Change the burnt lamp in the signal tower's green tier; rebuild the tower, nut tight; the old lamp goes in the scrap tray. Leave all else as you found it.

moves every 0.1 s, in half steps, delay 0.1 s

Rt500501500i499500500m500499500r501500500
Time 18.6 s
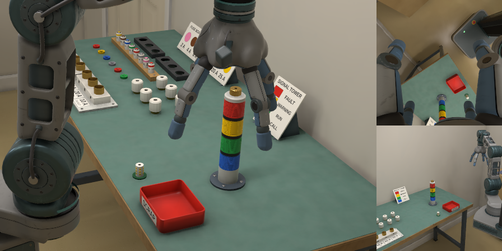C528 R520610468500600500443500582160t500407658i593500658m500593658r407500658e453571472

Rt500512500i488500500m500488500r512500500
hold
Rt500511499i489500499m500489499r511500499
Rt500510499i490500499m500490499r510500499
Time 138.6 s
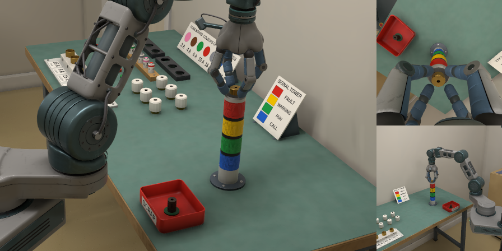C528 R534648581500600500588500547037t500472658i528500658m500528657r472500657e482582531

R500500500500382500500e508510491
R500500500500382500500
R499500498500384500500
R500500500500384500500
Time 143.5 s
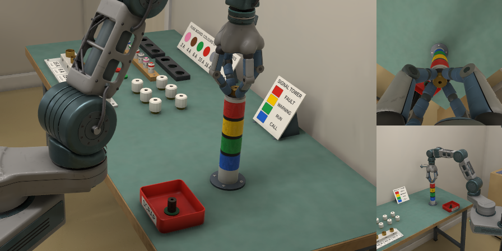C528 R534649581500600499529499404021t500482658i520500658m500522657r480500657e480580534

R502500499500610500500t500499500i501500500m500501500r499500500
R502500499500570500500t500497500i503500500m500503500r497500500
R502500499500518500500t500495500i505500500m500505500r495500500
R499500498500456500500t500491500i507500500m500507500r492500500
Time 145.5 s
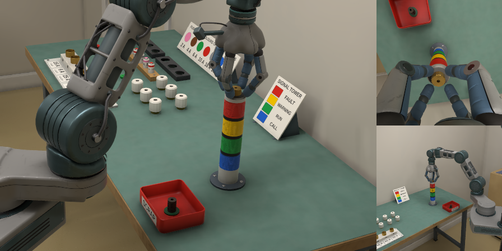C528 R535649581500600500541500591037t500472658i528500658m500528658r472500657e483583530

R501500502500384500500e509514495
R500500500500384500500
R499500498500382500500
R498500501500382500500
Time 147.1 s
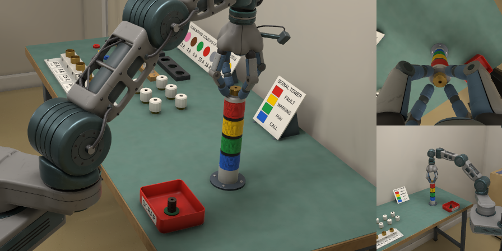C528 R535649581500600500412500453032t500475658i526500658m500526658r474500657e489593527

Rt500506500i494500500m500494500r505500500
R500498500500502500500t500506500i494500500m500499500r505500500
Rt500501499i499500499m500500499r502500500
R500500500500508500500t500506497i492500496m500490496r507500497
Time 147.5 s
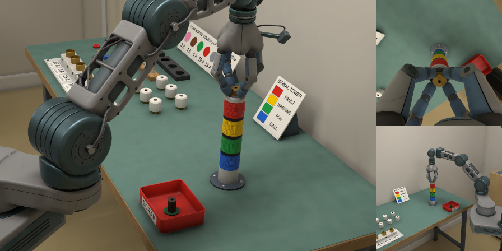C528 R535648581500600500411500454025t500480659i522500659m500523659r478500658e489592527

R498500501500548500500t500510494i485500492m500482492r514500493
R498500501500592500500t500514493i480500489m500478489r518500490e481486507
R500498500500614500500m500480490
R498498501498618501500t500512494i481500491e486476508
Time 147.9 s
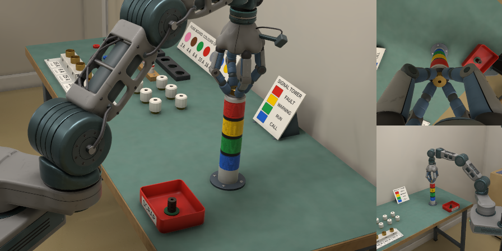C528 R535649580500600500400500497022t500480657i520500657m500521658r479500657e486589527

R500498500500618500500
R499498502500618500500
R499498502500616500500
R501498502500616500500
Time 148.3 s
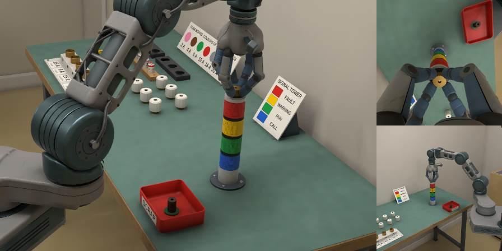C528 R535649580499600500434499575022t500480657i520500658m500521658r479500657e485586528

R501498502500618500500
R501498502500618500500
R501498502500616500500
R501498502499616498500
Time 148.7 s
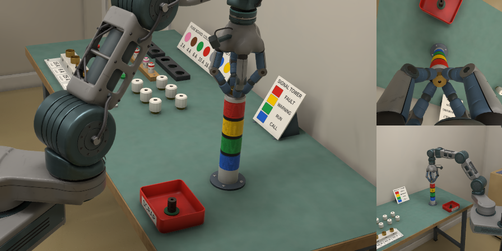C528 R534649580499600500504500600022t500480657i520500658m500521658r479500657e484584529

R501498502499618498500
R501498502500618500500
R502498501502618499500e499500502
R502498501500618500500
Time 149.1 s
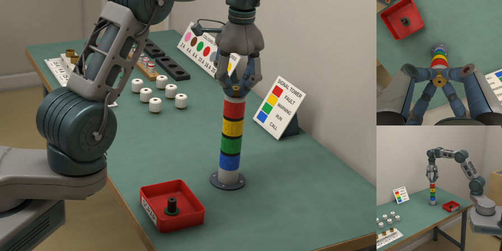C528 R534649580500600500579500562022t500480657i520500658m500521658r479500657e482582530

R502498501500618500500
R502498501500616500500
R502498501499616498500
R502498501499618498500
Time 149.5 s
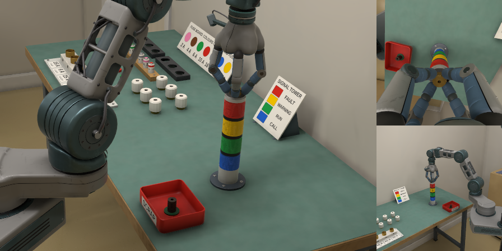C528 R534649581500600500598500480022t500480657i520500658m500521658r479500657e481581532

R502498499500618500500e498496501
R502498499502618499500
R502498499500618500500
R500498500500618500500t500509496i486500493m500485493r513500494
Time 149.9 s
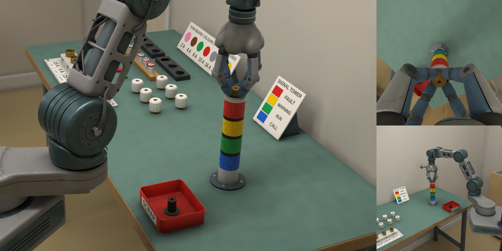C528 R534649581500600500538500408022t500480657i520500658m500521658r479500657e480580534

R500498500500618500500t500503499i495500498m500495498r504500498e495498506
R500498500499610498500t500499500i501500500m500501500r499500500
R500498500500568500500t500497500i503500500m500503500r497500500
R500500500500516500500t500495500i505500500m500505500r495500500
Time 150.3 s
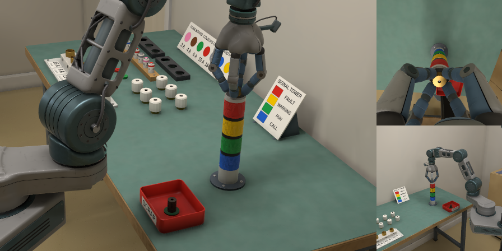C528 R535649581500600500460500408025t500479658i522500658m500523658r477500657e479579535

R500500500500456500500t500493500i507500499m500506499r493500500
R500500500500408500500i505500500m500504500r496500500
R500500500500386500500t500497500m500502500
R499500498500382500500e507506488
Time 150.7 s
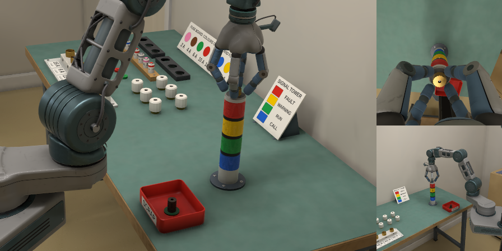C528 R535648581500600500488500401037t500473658i527500657m500528658r472500657e479580534

R500500500500382500500
R500500500500382500500
R500500500500382500500
R500500500500382500500
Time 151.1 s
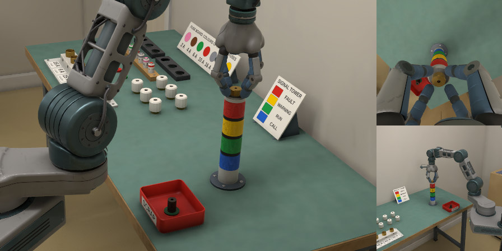C528 R535649581500600500576500435038t500472658i528500658m500529658r472500657e481581532

R499500498500382500500
R500500500500384500500
R500500500500384500500e508508491
R500500500500382500500
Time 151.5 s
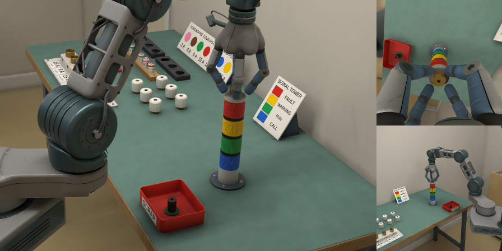C528 R535649581501600500600499505038t500472658i528500658m500529658r472500657e481581531

R500500500500382500500
R499498502500382500500
R500500500500382500500
R499500498500384500500
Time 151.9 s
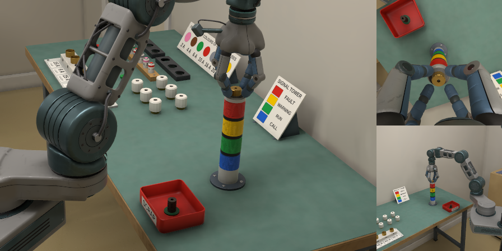C528 R534648581500600501560499580038t500472658i528500658m500529658r472500657e483583530

R500500500500384500500
R500500500500382500500e510514493
R500500500500382500500
R500500500500384500500
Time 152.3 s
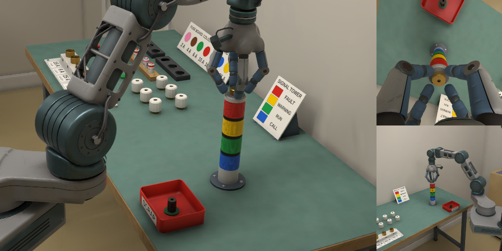C528 R534648581499600501478499597038t500472658i528500658m500529658r472500657e484585529

R499500502499384498500
R501500502499382498500
R499500498500382500500
R500500500500382500500
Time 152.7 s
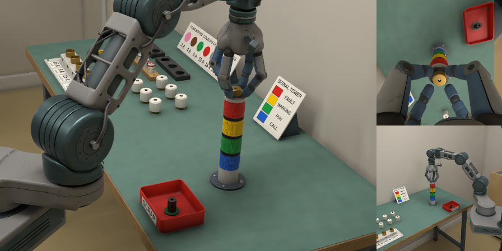C528 R535648581500600500411500546038t500472658i528500658m500529658r472500657e485588528

R500500500500382500500
R499500498500392500500
R501502498500432500500
R500502500
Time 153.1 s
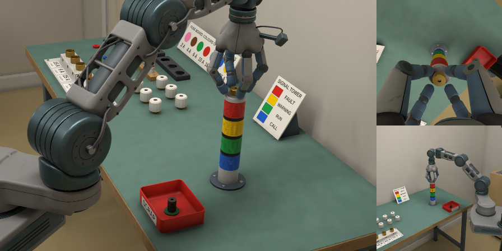C528 R535648581500600499409500458038t500472658i528500658m500529658r472500657e489593527

hold
hold
Rt500506500i494500500m500494500r505500500
R501500502
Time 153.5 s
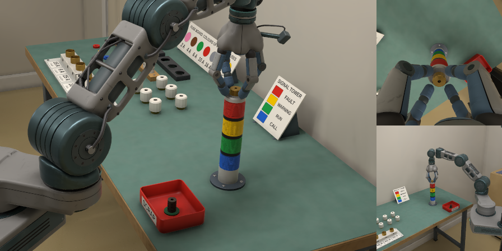C528 R535648580500600499411500454038t500472658i528500658m500529658r472500657e489593527

Rt500506500i494500500m500494500
Rt500506500i494500500m500494500r505500500
R498500501t500506499i494500499m500499499r505500500
R498500501500510500500t500501499i499500499
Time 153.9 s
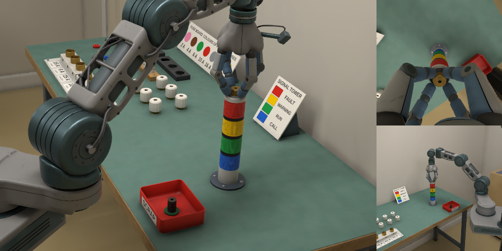C528 R535648581500600499411500454026t500479658i522500658m500523658r477500657e489592527

R499500502500550500500t500506497i491500496m500490496r506500497
R498500501500592500500t500514492i478500488m500476488r519500489
R500500500500612500500t500522488i466500479m500466480r530500481e479478508
R500500500500618500500t500523486i464500476m500465477r531500479
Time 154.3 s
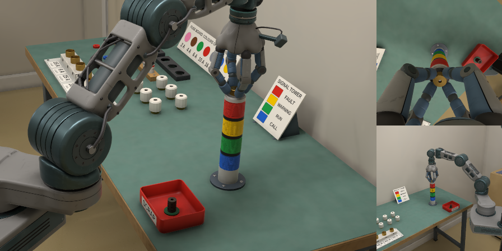C528 R535649581500600500401500487022t500480657i521500658m500521657r480500657e488592527

R498498501500618500500t500523487m500465478r531500480e491476505
R498498501500618500500
R499498502500618500500
R499498502499618498500
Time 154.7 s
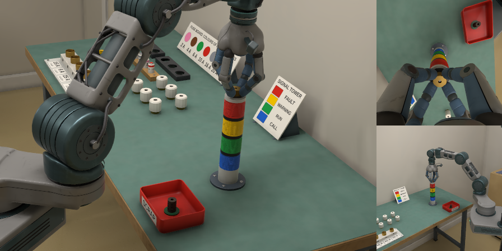C528 R535649580499600500426499567020t500481656i520500657m500521657r481500656e485587528

R499498502499618498500
R499498502500618500500
R499498504500616500500
R499498504500616500500
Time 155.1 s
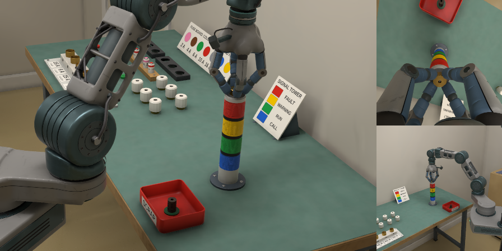C528 R535649580500600500504500600020t500481656i520500657m500521657r481500656e484584529

R501498504500618500500e497496503
R501498504500618500500
R501498504499618498500
R501498504499612498500
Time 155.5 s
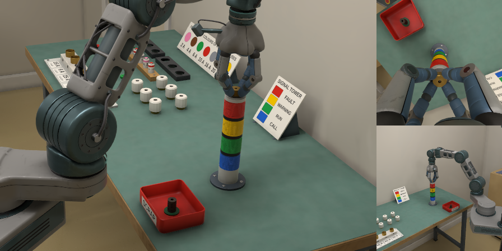C528 R534649580500600500585500552020t500481657i520500657m500520657r481500656e482582531

R501498504502590499500e500498500
R503498503502568499500
R503498503500556500500
R503498503500552500500
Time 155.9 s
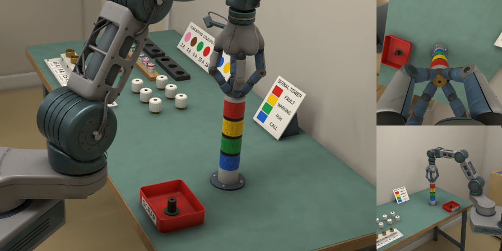C528 R534649580500600500600500498020t500481657i520500657m500520657r481500656e482582531

R503498503500552500500t500522488m501466478
R503498503499552498500m501466478
R502498501499552498500m501466479
R502498501502552499500m501466478
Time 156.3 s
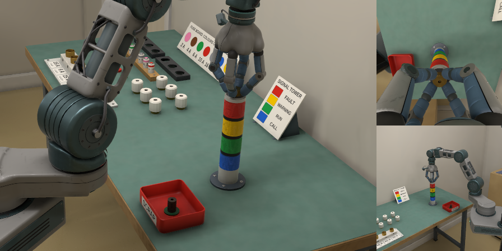C528 R534649580500600499592500460020t500481657i520500657m500521657r481500656e481581532

R502498501502552499500m501466478
R502498501500554500500m502466478e502502499
R502498501500554500500m502466479
R502498501500554500500m502466478
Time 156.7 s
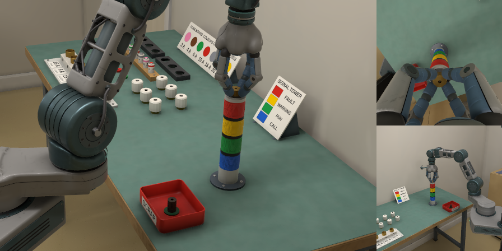C528 R534649581500600500569499428020t500481656i520500657m500521657r481500656e481581532

R502498501500554500500m502466478
R502498501500552500500m502466478r531500479
R502498501502540499500m502466478
R502498499502526499500m502466478
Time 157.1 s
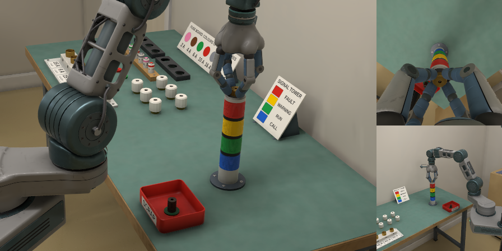C528 R534649581500600499538499407020t500481656i520500657m500521657r481500656e481580533

R502498499500520500500m502466478
R500500500500496500500m502466478
Rm502466478
Rm502466478
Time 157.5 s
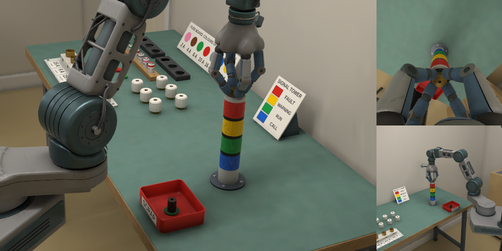C528 R534649581500600500529500404020t500481657i520500657m500521657r481500656e480580533

Rm502466479
Rm502466478
Rt500515493i476500487m502476488r521500488
R500498500t500504499i494500498m500494498r505500498
Rt500498500i502500500m500502500r498500500
Rt500497500i503500500m500503500r497500500
Rt500493499i507500499m500506499r494500499
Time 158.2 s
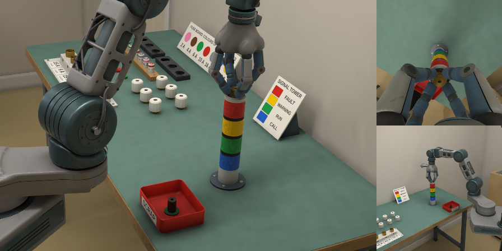C528 R534649581500600500531500405025t500479657i522500658m500523658r478500657e480580533

Rt500479500i520500499m500520499r479500500
R500496500t500479501i520500500m500520500
R500486500t500485501i515500500m500514500r485500501
R498472499t500496500i505500500m500504500r495500500
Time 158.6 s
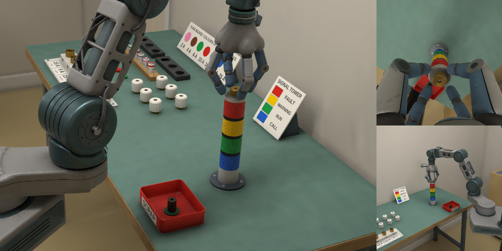C528 R534648581500600500530500405056t500462657i537500657m500537657r463500657e480580533

R492454494t500489500i512500500m500512500r487500500
R480438487t500483500i517500500m500518500r482500500
R457436473m500516500
R436440460
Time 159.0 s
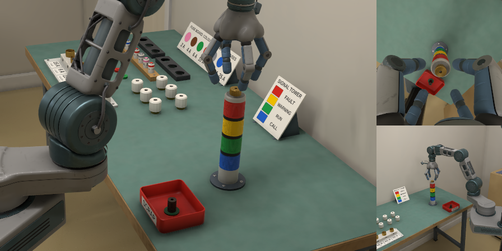C528 R532639579500600500530500405083t500449658i550500658m500550658r450500657e478578532

R423452451i504500500
R420464448e441476434
R426476453e448484436
R438482460
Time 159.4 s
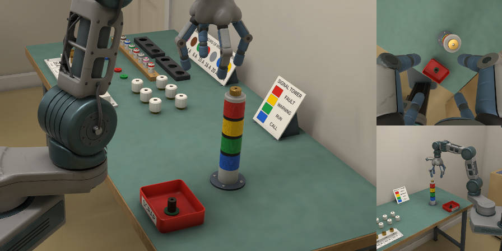C528 R517629570501600500530500405100t500440658i559500658m500559657r441500657e465572520

R457490473
R474496483
R489498491
hold
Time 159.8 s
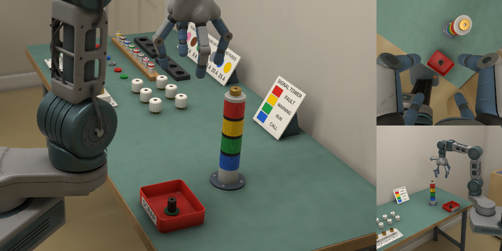C528 R507627563500600500530500405100t500440658i559500658m500559657r441500657e458571511

hold
hold
hold
hold
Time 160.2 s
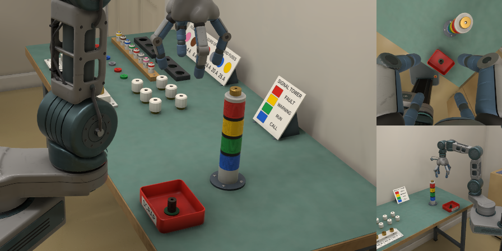C528 R507626563500600500530500405100t500440658i559500658m500559657r441500657e458571511

hold
hold
hold
hold
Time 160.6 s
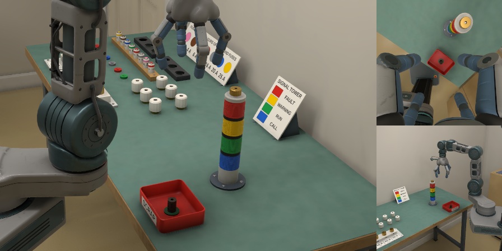C528 R507626563500600500530500405100t500440658i559500658m500559657r441500657e458571511

hold
hold
hold
hold
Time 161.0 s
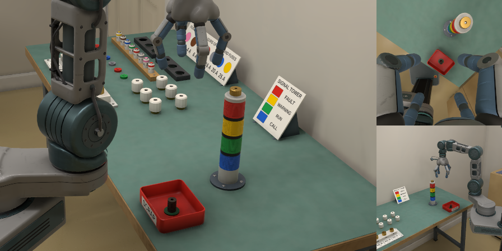C528 R507626563500600500530500405100t500440658i559500658m500559657r441500657e458571511

done
